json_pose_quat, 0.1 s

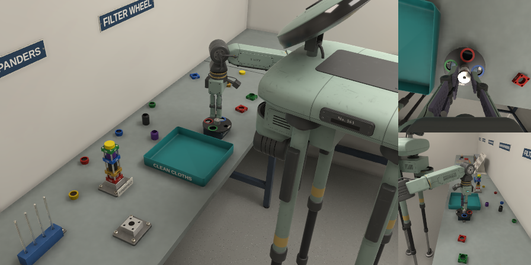R 549 -146 100, 0 0 -100, 34 -94 0, 26. Base. Camera -209 978 899, 50 -66 -55, -80 -60 0
{"arm": {"position": [0.549, -0.146, 0.100], "rotation": [0.000, 0.985, 0.172, -0.002], "gripper": 0.026}, "base": [0.000, 0.000, 0.000]}

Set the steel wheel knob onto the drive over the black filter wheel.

{"arm": {"position": [0.549, -0.146, 0.090], "gripper": 0.016}}
